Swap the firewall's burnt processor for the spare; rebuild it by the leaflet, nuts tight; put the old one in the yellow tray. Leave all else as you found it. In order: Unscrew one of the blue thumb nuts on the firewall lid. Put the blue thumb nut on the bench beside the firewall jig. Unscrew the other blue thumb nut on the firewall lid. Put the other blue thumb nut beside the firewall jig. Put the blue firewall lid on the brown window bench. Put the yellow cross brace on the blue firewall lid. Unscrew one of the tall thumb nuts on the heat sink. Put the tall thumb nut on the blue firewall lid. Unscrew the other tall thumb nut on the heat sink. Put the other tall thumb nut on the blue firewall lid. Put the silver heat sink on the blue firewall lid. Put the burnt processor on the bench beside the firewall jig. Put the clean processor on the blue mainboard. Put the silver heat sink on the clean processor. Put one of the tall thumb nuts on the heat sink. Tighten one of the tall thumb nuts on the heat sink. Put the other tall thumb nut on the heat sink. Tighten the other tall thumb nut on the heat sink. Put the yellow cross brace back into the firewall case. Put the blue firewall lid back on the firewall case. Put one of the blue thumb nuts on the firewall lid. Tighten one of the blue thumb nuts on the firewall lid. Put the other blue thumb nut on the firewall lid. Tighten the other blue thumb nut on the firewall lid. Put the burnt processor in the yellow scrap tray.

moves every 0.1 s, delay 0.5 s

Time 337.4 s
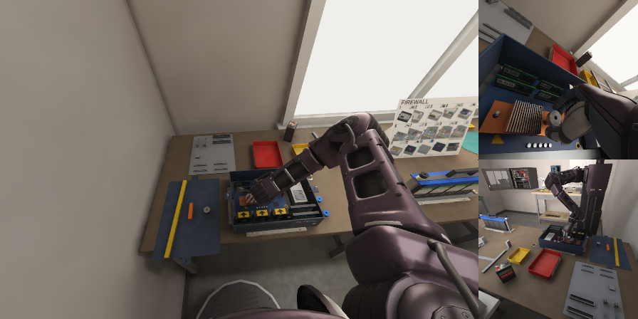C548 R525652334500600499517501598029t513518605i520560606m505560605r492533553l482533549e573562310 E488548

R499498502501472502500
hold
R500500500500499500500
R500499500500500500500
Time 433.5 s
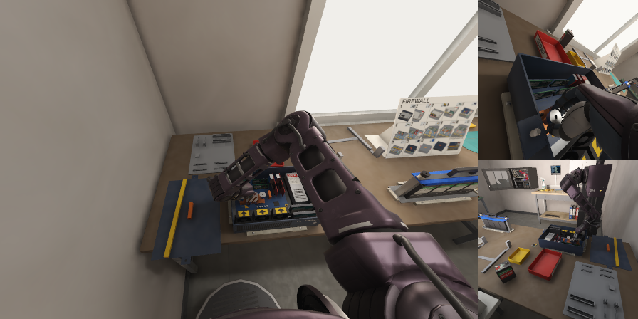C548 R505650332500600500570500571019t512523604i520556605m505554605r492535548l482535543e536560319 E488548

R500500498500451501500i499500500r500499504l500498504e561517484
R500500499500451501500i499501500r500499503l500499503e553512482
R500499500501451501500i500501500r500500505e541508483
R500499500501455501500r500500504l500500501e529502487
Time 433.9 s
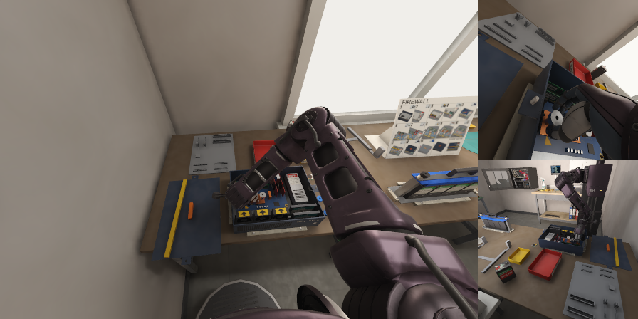C548 R504651332501600499508501600025t512520604i520559605m505558605r492535548l482535543e550559318 E488548

R500499500500471501500l500500501e514501493
R499499500500489501500r500500502l500500501
Rl500500501
Rl500500501
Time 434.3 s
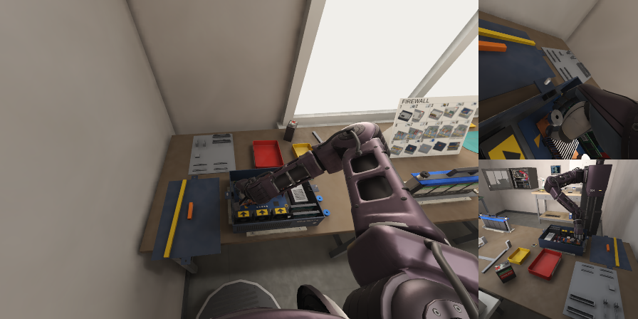C548 R504651332501600499441501581027t512520604i520559605m505559605r492534552l482534546e571564312 E488548

Rt501505500i500496500m500495500l501499503
hold
Rt500505500i500495500m500495500
R499499499t500501500i500499500m500499500
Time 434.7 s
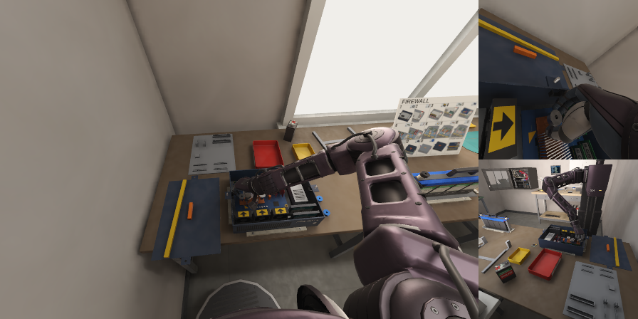C548 R504651332500600500422500563027t512520604i520559605m505559605r492534555l481534548e574565310 E488548

Rt501506498i499498499m500497498r500500499l500500499
Rt501512497i499495499m500495498r500500497l500500498
R499500499500504500500t501515495i499493498m500493497l501500498
R499500499500520500500t501514496l501500498
R499499499500538499500t502514496i499493498m500493498r500500498l501500498e498524496
R499499499500547499500r500500498l500500498e489524500
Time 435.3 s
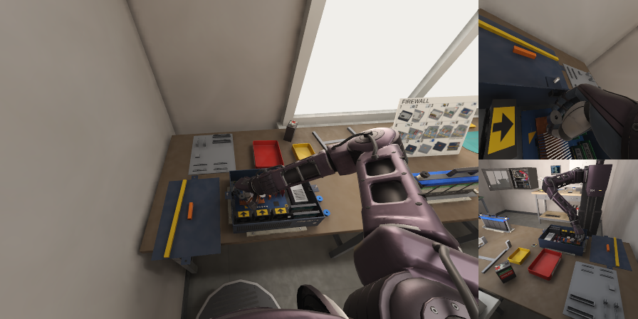C548 R504651332500600500422500563021t513523605i520556605m505556605r492534555l482533550e574565310 E488548

R499499499501548500500t503514496r500500498l500500498
R499499499501544500500r500500498l500500498e477520504
R499500499500539500500e471508509
R497501498499538500500m499493497r500500498l500501498e452477522
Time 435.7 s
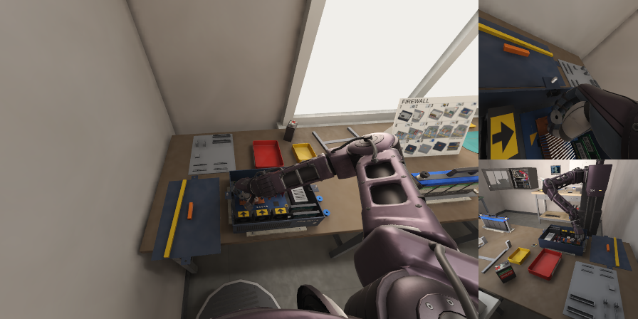C548 R504651332500600499443501582018t511524604i520555605m506555605r492534552l483533547e574570309 E488548

R498500499500543499500e433455527
R500499500501547498500e428458519
R500499500501550498500t505513496i499492498r499501499l500501499e438472508
R500499500500542499500e459483502
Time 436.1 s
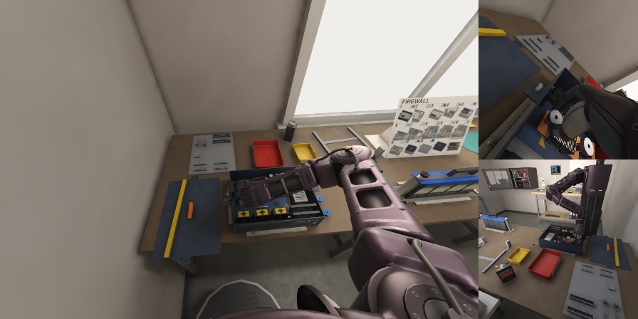C548 R504651332499600499503501600018t511524604i520555605m506555605r492534550l483533545e565577311 E488548

R500499500500524500500
hold
Rt503514496m500494498r500501499l500501500
hold
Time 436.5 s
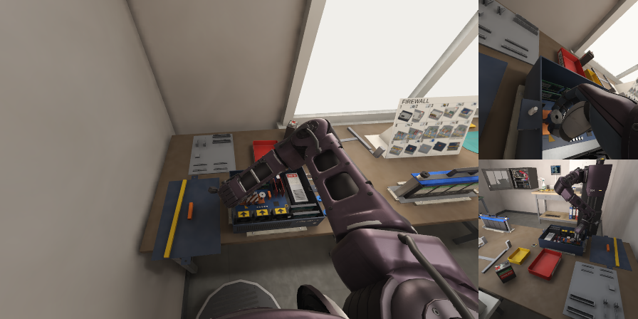C548 R505651332500600500563500578018t511525604i520556605m505555605r492534548l482534543e540563318 E488548

Rt502509498i499496499m500497499
Rt500501500i500499500m500499500r500499500l500499500
R500499500500492500500t500498500i500502500m500502500r500499501
R499499500500474500500t500497500i500504500m500504500e504489501
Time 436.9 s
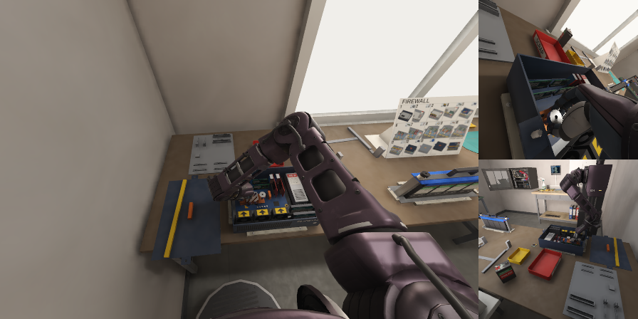C548 R504651332500600500578500563018t512524604i520555605m505554605r491535547l482535543e534561318 E488548

R499499499500459500500
R500500498500452500500i500502500e527492501
R500500498499451500500t500499500e546507498
R500500498500451500500l501500501e559516493
R500499499500451500500m500501500r500500502l500500502e561516488
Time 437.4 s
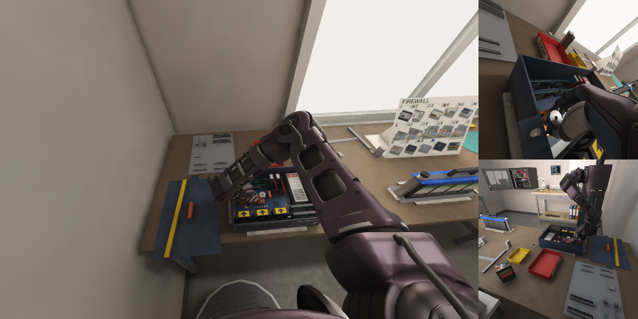C548 R504651332500600500567500575023t512521605i520557605m505556605r492534548l481534543e536559318 E488548

R500500499500451501500r500501504l500499502e559516483
R499500499500451501500r500499504l501499505e552513481
R500499500500451501500t501499500r500500502l501499504e539508483
R500499501501459501500r500500502e524501489
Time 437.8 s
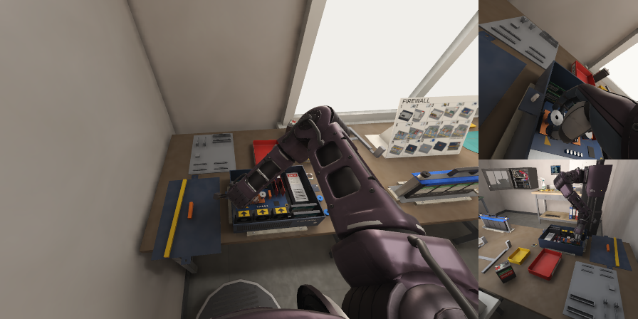C548 R504651332500600499503501600026t512520604i520559605m505558605r492534548l482534543e552560318 E488548

R499499501501477501500r500500502l500500502
Rr500499502
Rr500500502
Ri500501500r500500501
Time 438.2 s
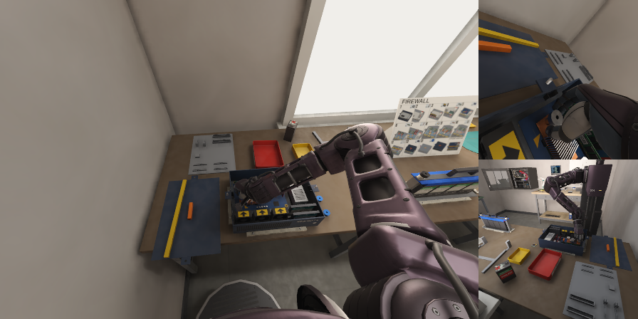C548 R504651332501600499437501577027t512520604i520559605m505559605r492534552l482533548e571565311 E488548

Rt500505500i500496500m501495500
hold
Rt500505500i500495500m500495500
Rt500499500i500495500m499500500
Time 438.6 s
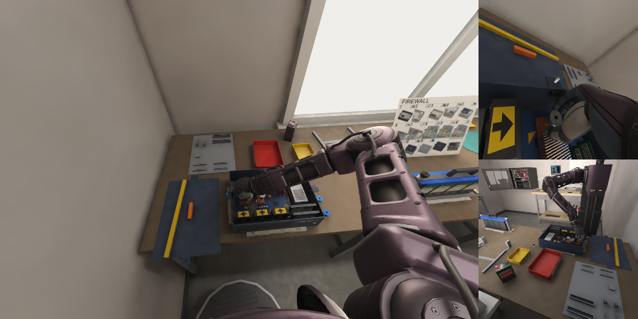C548 R504651332500600500422500563027t513519604i520559605m505559605r492534555l482533550e574564310 E488548

Rt500502499i500499499m500499499
Rt500509498i499498499m500496498r500500499l500500499
R500500499500508500500t501512497i499497499m500494498r500500497l500500498
R500500499500526500500i499496499l501500498
R499500499500541500500i499495499r500500498l501500498
R499499499500548500500m500494498r500500498l501500498e487526500
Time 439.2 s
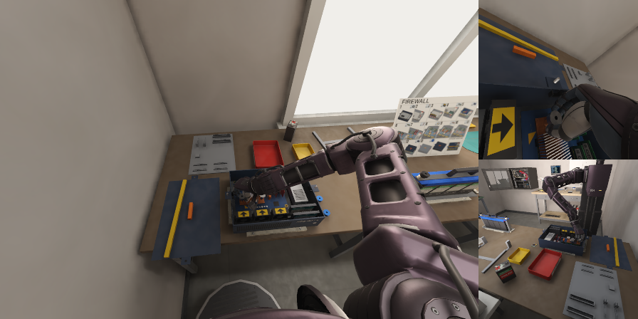C548 R504651332500600500423500563021t513521605i520555605m505556605r492534555l482533550e574564310 E488548

R499499499500548500500t501511497r500500498
R499500499500543499500t501513496i499494498m500493497r500500498l500500498e476518505
R499500498500539499500t502514496i499493498m500492497r500500498l500500498e465500513
R498500498500540499500r500500498e441466526
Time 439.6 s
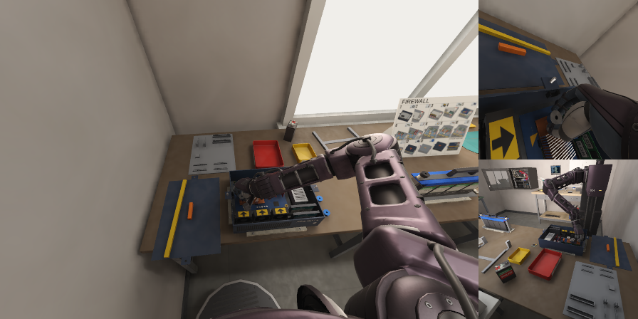C548 R504651332500600500447500585019t513523604i520555605m505555605r492534552l483533548e574571309 E488548

R499500499500544499500r500501498l500501498e428451526
R500499500500548499500e431460515
R500499500500549499500e447476505
R500499500500536499500e465490500
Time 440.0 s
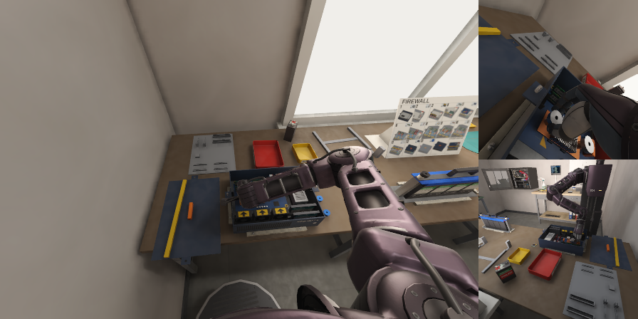C548 R504651332499600499508501600018t512524604i520555605m506556605r492534550l482533545e563577311 E488548

R500499499500517499500m499491497r499501499l500501499
hold
R500499499
hold
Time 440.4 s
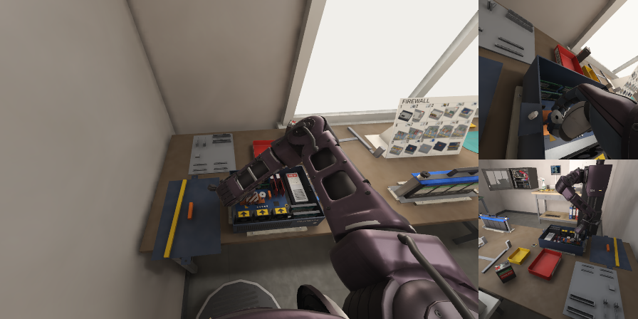C548 R504651332499600500568501574018t512524604i520555605m506556605r492535548l482534543e538561318 E488548

hold
hold
hold
R500498499
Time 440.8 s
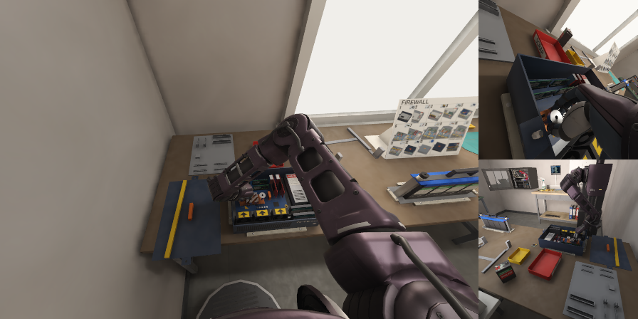C548 R504652332500600500578500563018t513524604i520555605m505555605r491535547l482535543e534562318 E488548

hold
R500499499
hold
Rt501509498i499496499m500495499
Rt500502500i500499500m500499500
R500499499500494500500t500499500i500502500m500502500
R500499499500476500500t500497500i500504500m500504500
R500499499500460500500e512484502
R500500498500452500500m500502500e522491501
R499500498500451500500e543503499
R499499498500451500500e559513494
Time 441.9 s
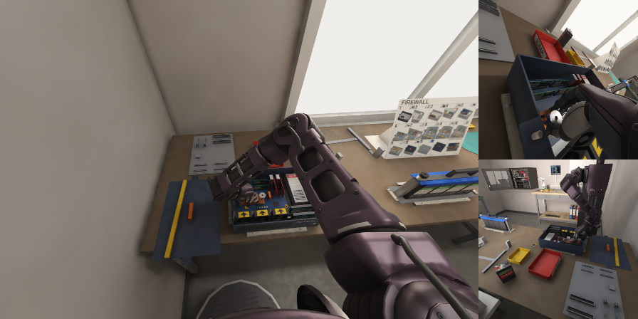C548 R505652332500600500577500564020t513522605i520555605m505555605r491535547l482535543e535562318 E488548

R500499499500451501500t500499500i500501500r500498502l500499501e562517488
R500499500500452501500m500501500r500499505l500498505e559517483
R499500499500451500500l500499503e552515481
R500500500500451500500r500500503l500500502e540508483
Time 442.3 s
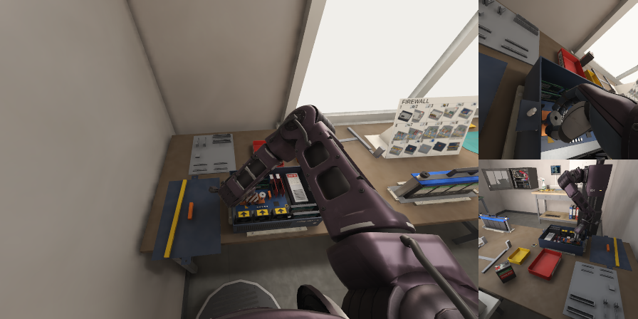C548 R505651332500600500530500595026t513520605i520559605m505559605r491535547l482535543e545558319 E488548

R500500500500457501500r500500502l501499502e526502488
R499499501500475502500l501499503
Rr500500502
hold
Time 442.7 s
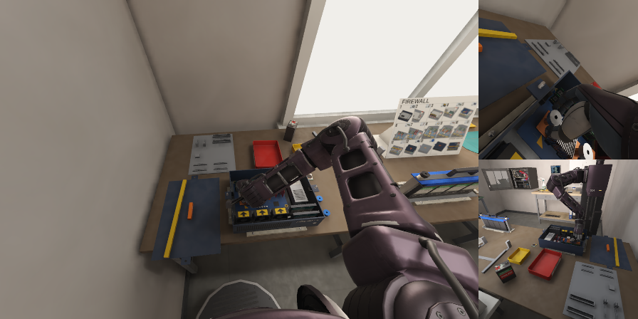C548 R504651332501600499461501592027t513519605i520559605m505559605r491534550l482533546e568564313 E488548

Rr500500502l500500501
hold
hold
R499500499
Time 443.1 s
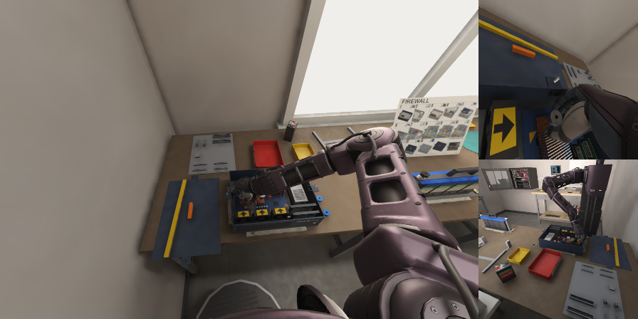C548 R504651332500600500422500563028t513519605i520560605m505560605r491534553l482532548e574564310 E488548

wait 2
R499500499t500503500i500498500m500497500
Rt500505500i500495500m500495500
Rt500505500i500495500m500495500
Rt499500500i500495500m500495500
R499499499501501500500i500495500m500499500
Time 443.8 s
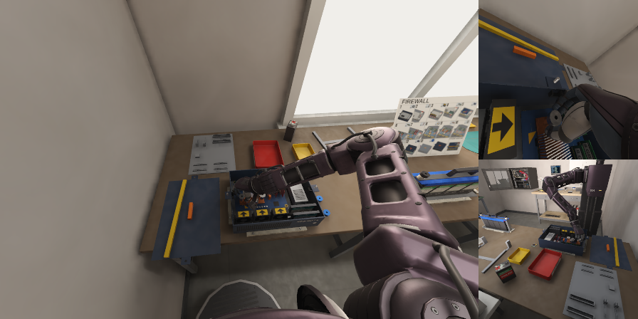C548 R504651332500600499422500563028t513519605i520559605m505560605r491534555l482532550e574564310 E488548

R499500499501504500500t500505499i500498500m500498499
R500500499500520500500t501512497i499497499m500496498r500500498l501501499
R500500499500538499500t502517495i499495498m500493497l501500498e499523496
R499500499500547499500i499494497r500500497l501500498
R499499499500547500500t502515496i499492498m499491497l501500498e481522503
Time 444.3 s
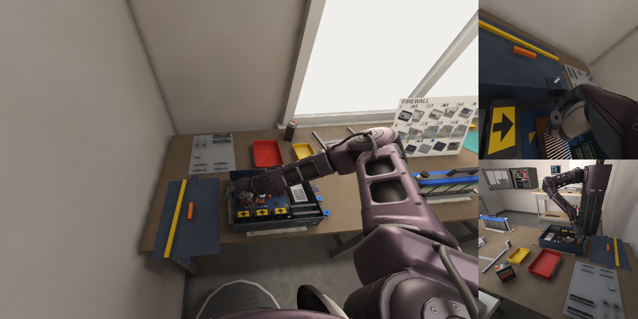C548 R504651332500600500422500563021t513521605i520555606m505555606r491534555l482532550e574565310 E488548

R499499499501543500500r500500498l501500498
R499499499501539500500r500500498l500500498e473509508
R498500498499539500500m500492497r500500498l500500498e451477522
R499500499499543499500e431453528
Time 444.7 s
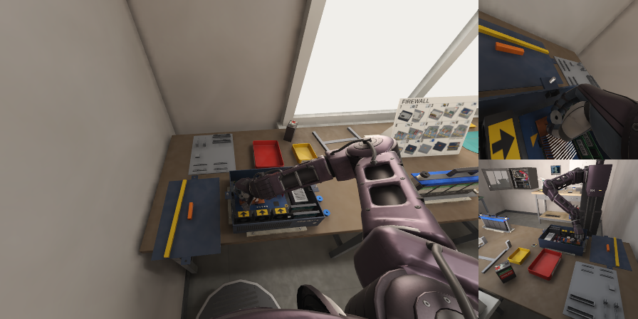C548 R504651332500600500451500587018t513524604i520554605m505555605r491534554l482533548e573573309 E488548

R500499500500547498500i498492497m500490496r500501498l500501498e429457519
R500499500501549498500e441471508
R500499499500542499500e459483502
R500499499500523500500m500491497r500501498l500501499
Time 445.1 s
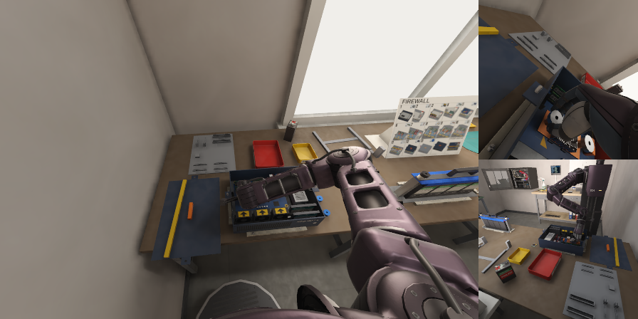C548 R504651332499600500509500600017t513524604i521554606m505555606r492534551l482533546e560574313 E488548

R500499499
R500499499500501500500
hold
hold
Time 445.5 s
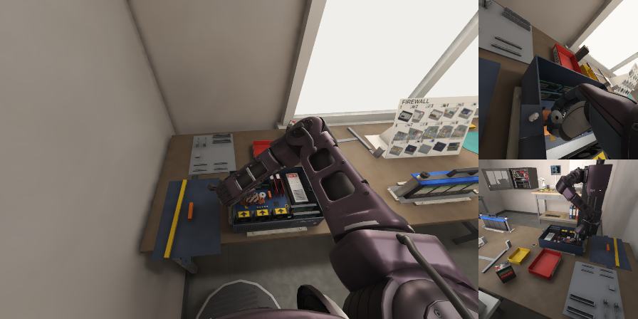C548 R505651332500600500569500572017t512524604i520554605m505555605r492535549l482534544e536561318 E488548

hold
Rt501509498i499496499m500495499
R500499499500496500500t500502500i500499500m500499500
R500499499500480500500t500498500i500502500m500502500
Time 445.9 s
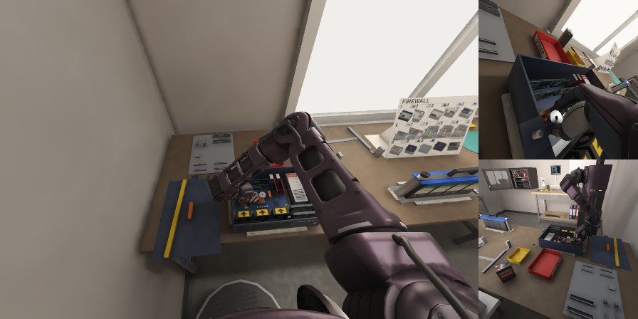C548 R504651332500600500578500563017t513524604i520554605m505554605r492535547l482535543e534561318 E488548

R499499499500462500500t500497500i500504500m500504500e508487501
R499500499500453500500t499496500i500504500m500505500e517488501
R500500498500452500500e540503499
R500500498500452500500t500499500i500502500r500500501l500500501e556514495
R500499499500452500500r500498503l501498502e560515490
R500499499500451501500r500499505l500499504e558514485
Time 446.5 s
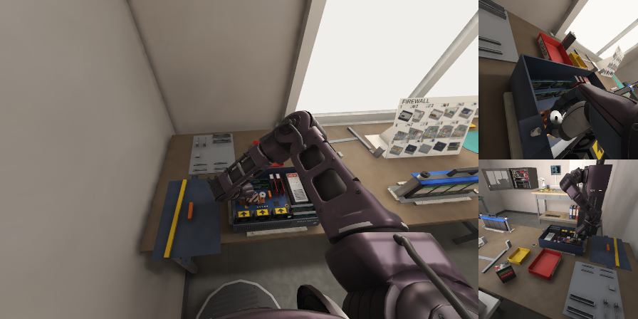C548 R504651332500600500564500577021t514521605i520555605m505555605r492535547l482535543e537558319 E488548

R500499499500451501500r500499503e555514481
R500499500500452501500r500500502l500500502e544509482
R500500501501455501500r500500502l500500501e529503487
R499499501501471501500l500500501e515500493
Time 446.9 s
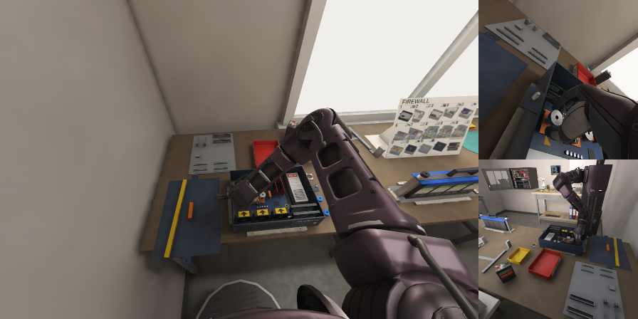C548 R504651332501600499499501600028t513518605i520559605m505560605r492535548l482534543e556561317 E488548

Rr500500502l500500501
R499500500500498500500r500500502l501500501
Rl501500501
Ri500501500l500500501
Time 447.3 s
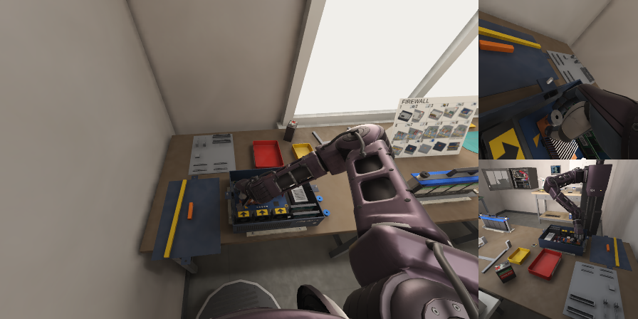C548 R504651332501600500435501576028t513519605i520559605m505560605r492534552l482533547e573565311 E488548

Rt499506500i500495500m500495500l500500502
hold
Rt500506500i500494500m500494500
R499500499500501500500t500501500m500494500
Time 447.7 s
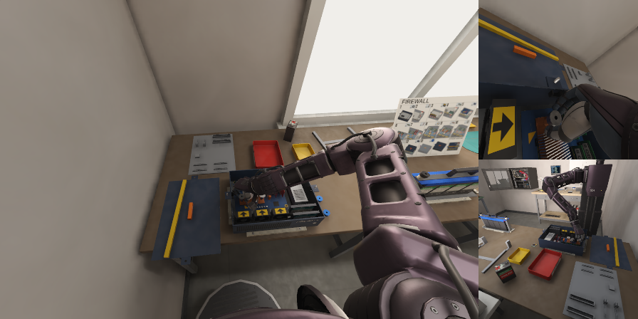C548 R504651332500600500422500563028t513519605i520559605m505560605r492534555l482533548e574565310 E488548

Rt501507498i500497499m500497499
Rt502518494i499493497m500494496r500500498l500500498
Rt503527490i498489496m500490495
Rt503527490i498488496m500489495r500500497l501500498
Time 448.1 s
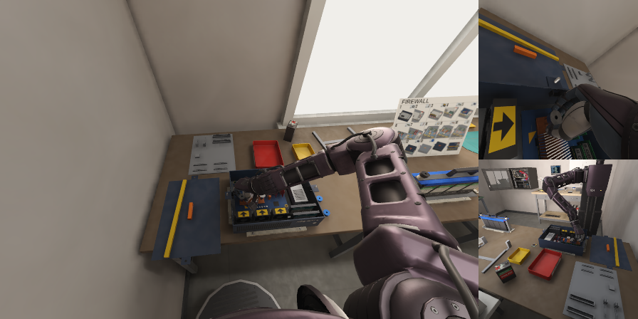C548 R504651332500600500422500563021t512522605i520555606m505556606r492534555l482533550e574565310 E488548

R499499500500503500500m499488495l501501498
R499499500500517500500r500500498
R499499500500532500500r500500498l500500498
R499499500500539500500r500500498l500500498e494523498
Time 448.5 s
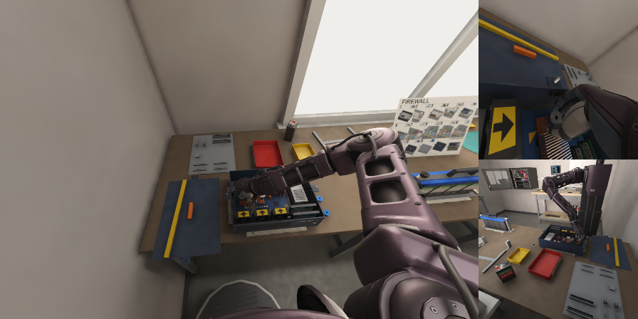C548 R504651332500600500423500563018t513524605i520554605m505555605r492534554l482533549e574565310 E488548

R499499500500541500500t501519494i499492498m500492497r500500498
R499499500501541500500t501518494r500500498l500500498e481519503
R499500500501540499500t502521492i498491497m500491496r500501498e476516505
R499500499500538499500t502519494i498492498l500501498e467501512
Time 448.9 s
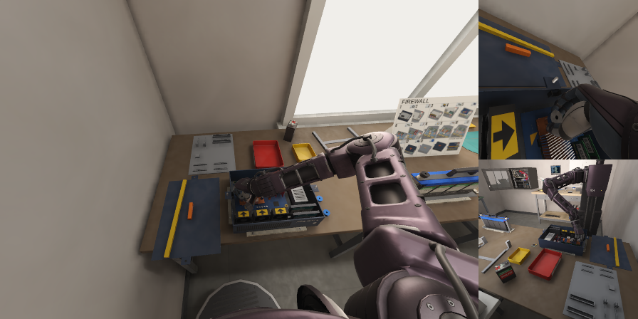C548 R504651332500600500439500579017t513524605i520554605m505554605r492534551l482534547e575570309 E488548

R499500499499536500500t503521493i498492497e451471523
R500500499500537499500t503518494r499501499e440458524
R501499500501539499500t505519494i498491497m500489496e440462516
R501499500501533499500t505520493i498490497m500489496e456477507
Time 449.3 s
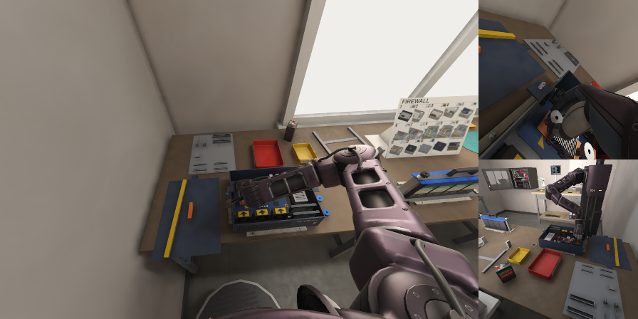C548 R504651332500600500494500600017t512524605i520553605m505555605r492534549l482534544e567578310 E488548

R501499500500523499500t504518494i499491498r500501499e473489502
R501499499500516500500i499492498e485493501
R501499499500513500500t505522492i499491497e487497500
R500499499500513500500t506524491i498490496m499488495e490496500
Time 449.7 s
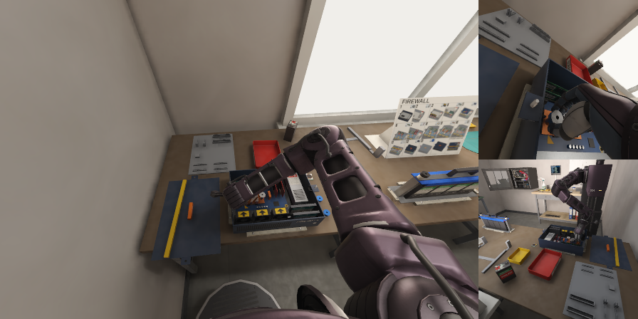C548 R504651332499600500546500589017t511525604i520554605m505555605r491535547l482535543e546565318 E488548

R500499499500513500500t506526490i498489496m499487495
R500499498500510500500e495497500
R500499499500498500500e500499500
Rm499487494
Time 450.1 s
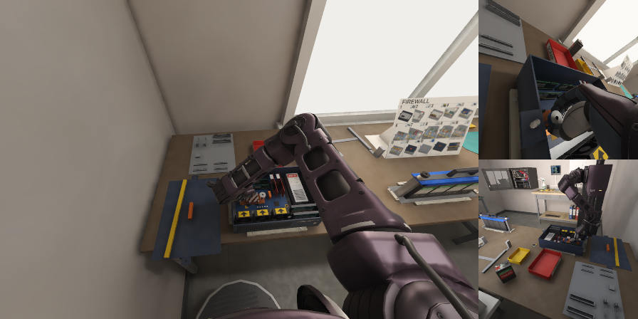C548 R504651332500600500568500573017t511524605i520553605m506555605r491536547l482535543e537561318 E488548

hold
hold
hold
R501499498t505520493i498493497m500491496
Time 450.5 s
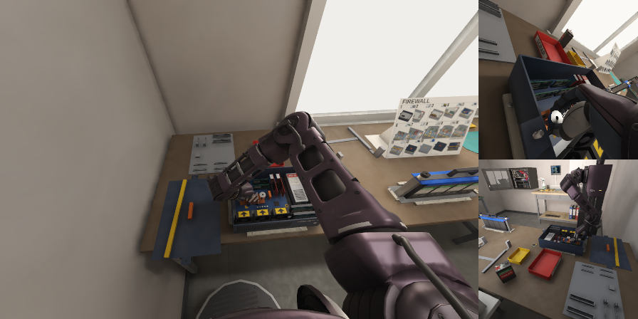C549 R504651332500600500576500565016t511524604i521552605m505555605r491536547l482535543e535561318 E488548

Rt502507498i499497499m500497499
R501499498500499499500t500499500i500501500m500501500
R501499498500496499500t500497500i500503500m500503500
R500499498500478500500t500496500i500505500m500505500
R500499499500459500500t500496500i500505500m500505500r500499504l500499501
R500499499500448500500m500502500r500499503l500498505e533495500
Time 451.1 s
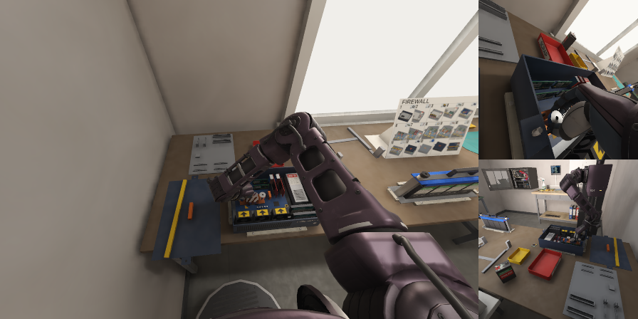C548 R504651332499600500574500567017t512524605i520553605m505555605r491536547l482535543e536561318 E488548

R500500498500450500500t500499500i499502500r500498506l500499503e549505497
R500500498500468500500t500501500r500500503e539508496
Rr500500503l501500501
Rr500500502
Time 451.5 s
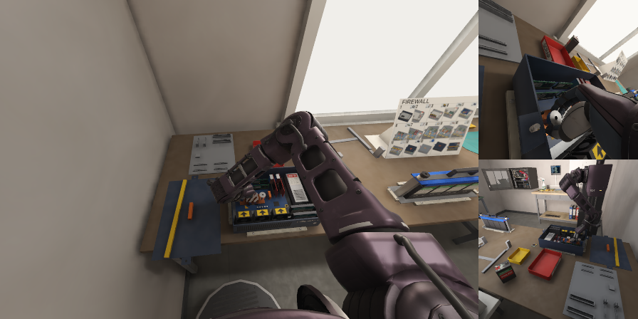C548 R505651332500600500558500582026t512520605i521557605m505559605r491536547l482535543e539559319 E488548

Rl500500501
Rr500500501l500500501
Rr500500501l500500501
R500499500l500500501
